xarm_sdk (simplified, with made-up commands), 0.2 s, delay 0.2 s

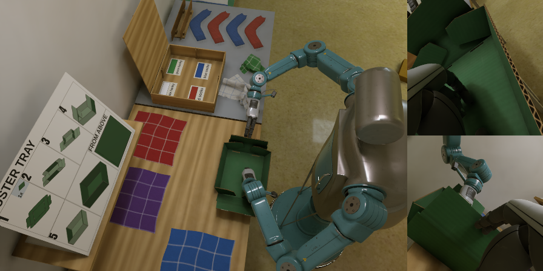R 456 -140 96, 1 44 -90, 1 90 44, 96, tips 16 -12 123, 21 104 125, 4 106 125. L 415 83 -1, 1 -1 -100, -34 94 -2, 26, tips 17 -19 106, 16 -75 107, 6 -44 74. Base. Camera 467 628 1256, 13 -50 -85, -97 -25 0
right.set_servo_cartesian([456.4, -139.7, 96.3, 154.2, 0.3, 179.4])
right.set_gripper_position(850)
right.move_thumb(15.6, -11.8, 122.8)
right.move_index(21.2, 104.3, 124.7)
right.move_middle(3.7, 106.1, 125.3)
left.set_servo_cartesian([415.3, 83.0, -1.3, -179.0, 0.5, -160.4])
left.set_gripper_position(229)
left.move_thumb(16.7, -18.7, 106.3)
left.move_index(16.3, -75.3, 107.5)
left.move_middle(6.2, -43.7, 73.8)
base.move(0.0, 0.0, 0.0)

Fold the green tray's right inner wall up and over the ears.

right.set_servo_cartesian([458.4, -104.1, 92.2, 156.3, 0.1, 181.7])
right.move_thumb(15.6, -11.9, 122.7)
right.move_index(21.3, 106.6, 123.6)
right.move_middle(4.5, 105.7, 125.6)
left.set_servo_cartesian([414.2, 85.4, -12.5, -179.9, 0.1, -160.3])
left.set_gripper_position(219)
left.move_thumb(16.7, -20.6, 108.3)
left.move_index(16.2, -76.4, 110.4)
left.move_middle(6.1, -43.7, 74.2)
